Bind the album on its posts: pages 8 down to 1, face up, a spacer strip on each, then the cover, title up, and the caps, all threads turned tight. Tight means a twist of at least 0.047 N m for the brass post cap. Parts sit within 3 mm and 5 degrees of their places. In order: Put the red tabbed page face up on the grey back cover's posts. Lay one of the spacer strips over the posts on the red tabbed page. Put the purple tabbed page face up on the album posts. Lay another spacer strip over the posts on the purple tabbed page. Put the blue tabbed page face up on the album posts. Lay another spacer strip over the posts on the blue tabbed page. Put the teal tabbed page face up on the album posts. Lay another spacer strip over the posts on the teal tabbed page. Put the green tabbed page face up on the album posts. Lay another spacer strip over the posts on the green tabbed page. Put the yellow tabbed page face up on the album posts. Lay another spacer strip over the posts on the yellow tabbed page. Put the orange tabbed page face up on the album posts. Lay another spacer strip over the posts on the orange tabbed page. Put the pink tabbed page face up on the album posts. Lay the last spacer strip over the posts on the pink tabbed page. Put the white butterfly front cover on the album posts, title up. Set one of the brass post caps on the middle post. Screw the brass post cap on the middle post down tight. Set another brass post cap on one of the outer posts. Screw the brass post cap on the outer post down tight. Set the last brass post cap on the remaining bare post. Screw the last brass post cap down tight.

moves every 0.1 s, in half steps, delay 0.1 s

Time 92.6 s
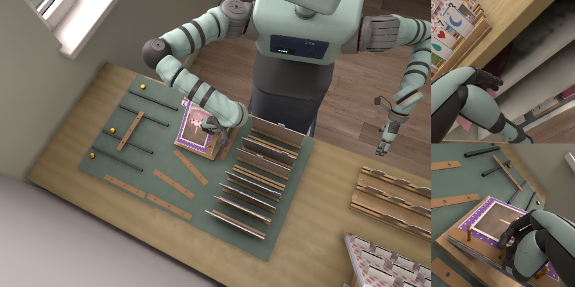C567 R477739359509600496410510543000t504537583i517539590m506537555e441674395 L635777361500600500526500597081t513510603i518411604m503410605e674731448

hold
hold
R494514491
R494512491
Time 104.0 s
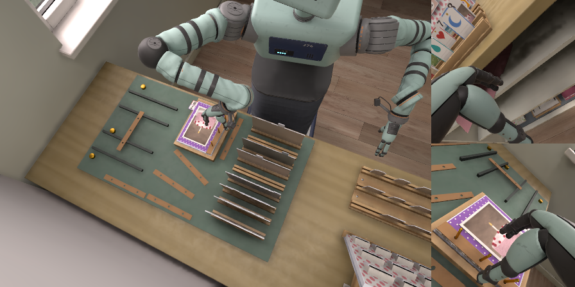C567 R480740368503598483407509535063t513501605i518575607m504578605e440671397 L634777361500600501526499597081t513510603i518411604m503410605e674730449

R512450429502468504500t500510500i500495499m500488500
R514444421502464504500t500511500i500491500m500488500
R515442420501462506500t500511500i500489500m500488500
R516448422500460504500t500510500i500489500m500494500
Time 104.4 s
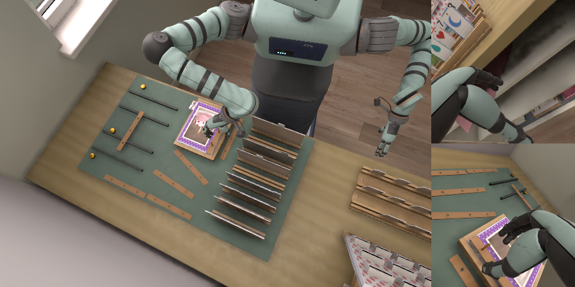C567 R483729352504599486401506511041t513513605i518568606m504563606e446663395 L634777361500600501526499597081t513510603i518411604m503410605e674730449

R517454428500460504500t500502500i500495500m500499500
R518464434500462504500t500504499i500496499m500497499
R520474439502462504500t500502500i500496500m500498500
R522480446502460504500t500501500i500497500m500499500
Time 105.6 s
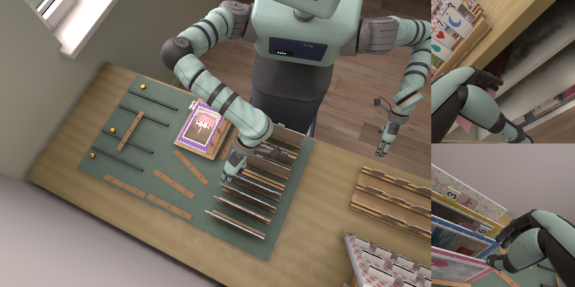C567 R498716313502600496428499430022t513522605i518557605m504557606e462658384 L634777361500600501526499597081t513510603i518411604m503410605e674730449

R522490455501462503500
R521490459501466503500
R517492466501472503500
R512494474499478502500
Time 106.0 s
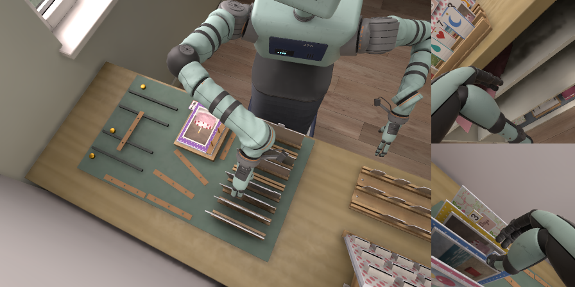C567 R503714303500600498449499414022t513522604i518557605m504557606e465662381 L634777361500600501526499597081t513510603i518411604m503410605e674730449

R507496485499486502500
R503496495
R500496500498498499500
hold
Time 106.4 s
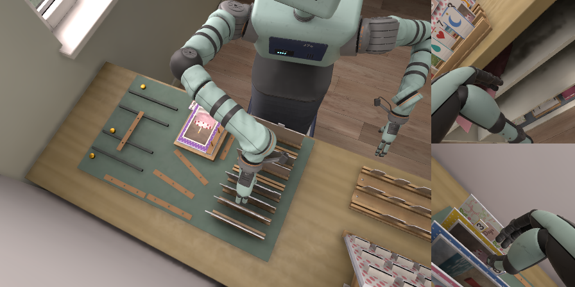C567 R505714299499600498457498410022t513522604i518557605m504557606e467663379 L634777361500600501526499597081t513510603i518411604m503410605e674730449

hold
R500504504t500502500i500498500m500498499
R500514504i500499500
R501526506t500506499i500497500m500497499
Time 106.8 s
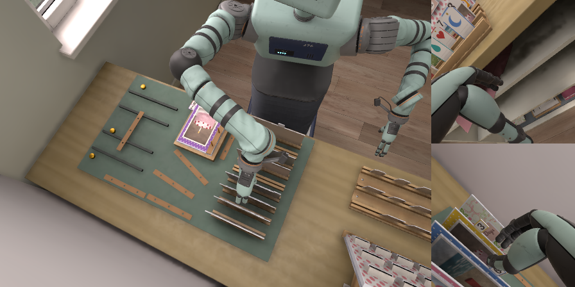C567 R505715300499600498457498410020t513523604i518556605m504556605e466664379 L634777361500600501526499597081t513510603i518411604m503410605e674730449

R502536508t500499500i500501500m499500500
R502542508t500503500i500498500m500499500
R502544508t500499501i500499501
R502540508t500501500i500499500
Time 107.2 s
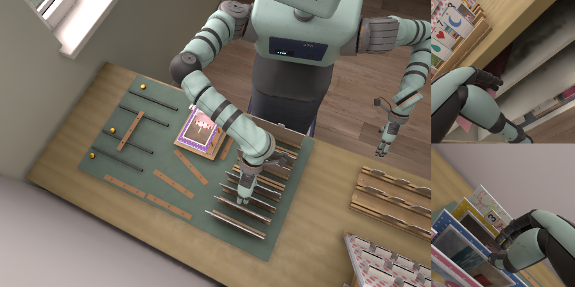C567 R505724301499600498457498410016t513525604i518555605m503554605e466667378 L634777361500600501526499597081t513510603i518411604m503410605e674730449

R500532507t500499500
R498522506
R500512504
hold
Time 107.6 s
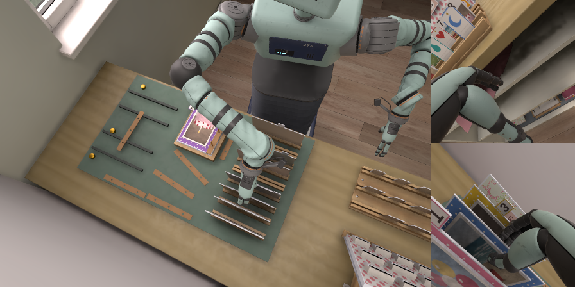C567 R506731301499600498457498410016t513525604i518554605m504554605e465671377 L634777361500600501526499597081t513510603i518411604m503410605e674730449

hold
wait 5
Rt500504500i500496500m500496500
hold
Ri500496500m500496500
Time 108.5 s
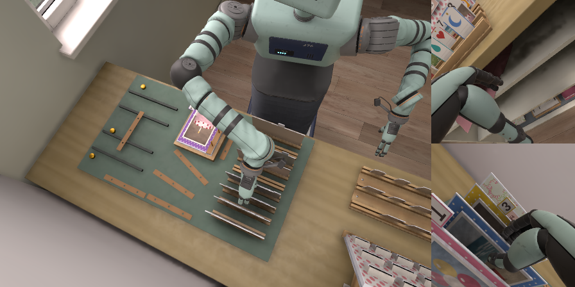C567 R506731301499600498457498410013t513526604i518552605m504552605e465671377 L634777361500600501526499597081t513510603i518411604m503410605e674730449

Rt500504500i500496500m500496500
Ri500496500m500496500
Rt500503500i500496500m500496500
Rt500504500i500496500m500496500
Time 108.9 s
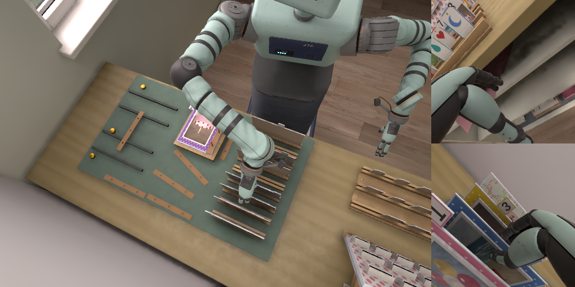C567 R506731301499600498457498410004t513530604i518548605m504547605e465671377 L634777361500600501526499597081t513510603i518411604m503410605e674730449

Rt500499500i500495500
Rt500501500i500497500m500499500
Rt500506498i500498499m500499499
Rt501511497i500497498m500498499
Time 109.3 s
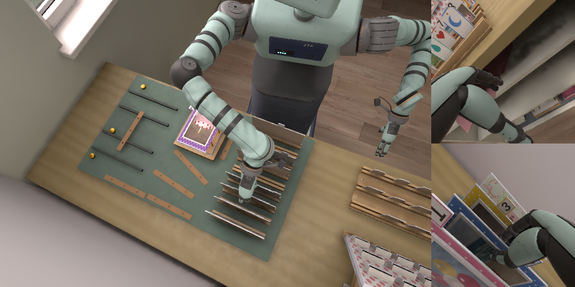C567 R506731302499600498457498410003t513530605i518545606m504545605e465671377 L634777361500600501526499597081t513510603i518411604m503410605e674730449

Rt501513495i500495497m500497498
Rt501511496i499494497
Rt501511496i499493497m500495498
hold
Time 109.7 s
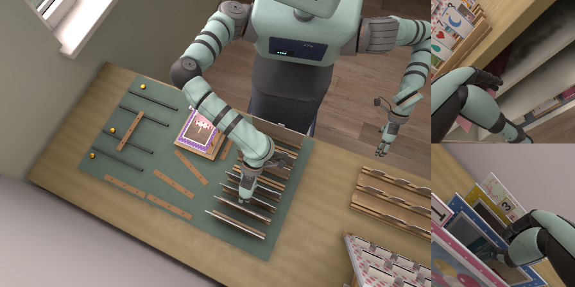C567 R506731301499600498457498410001t513532604i518545605m504546605e465671377 L634777361500600501526499597081t513510603i518411604m503410605e674730449

hold
R499490502
R496484502
R491474504
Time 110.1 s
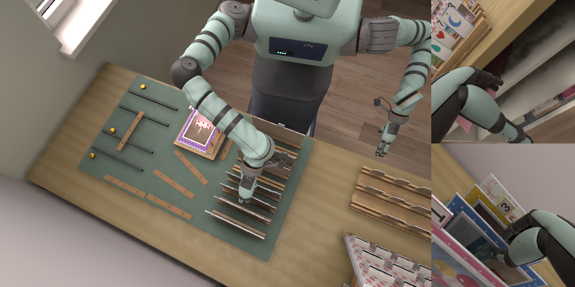C567 R506730301499600498457498410000t513532604i517545605m503545605e465671377 L634777361500600501526499597081t513510603i518411604m503410605e674730449

R482466505
R465460514
R447458524
R428460532
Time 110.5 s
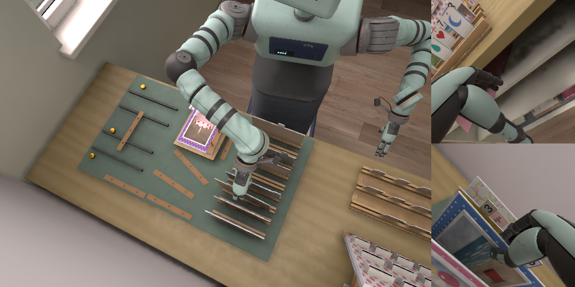C567 R500723303499600498457498410000t513532604i517545605m503545605e462667380 L634777361500600501526499597081t513510603i518411604m503410605e674730449

R414464538
R407466543503500499500
R403468545
R409472547502504497500
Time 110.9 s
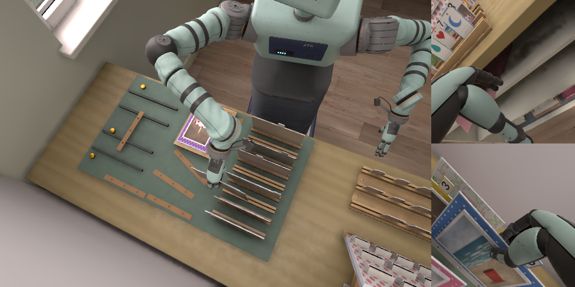C567 R481716311500600498457498410000t513532604i517545605m503545605e449663392 L634777361500600501526499597081t513510603i518411604m503410605e674730449

R416476547503506492500
R427480548505510489500
R440486550508516484500
R452492550509520478500
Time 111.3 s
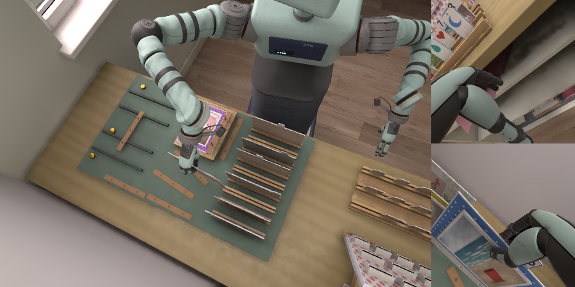C567 R464712321507600500452504413000t513532604i517545605m503545605e437663406 L634777361500600501526499597081t513510603i518411604m503410605e674730449

R458498552510522473500
R461500554511524471500
R462498552511524471500
R462498552511524471500
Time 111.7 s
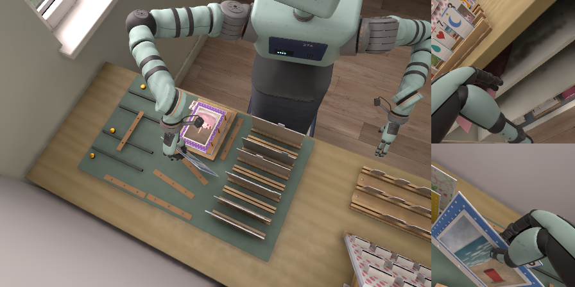C567 R455711333528596505440521423000t513532604i517545605m503545605e431664418 L634777361500600501526499597081t513510603i518411604m503410605e674730449

R461500554511524471500
R463500555510524473500
R464500553510524473500
R464498553511522471500
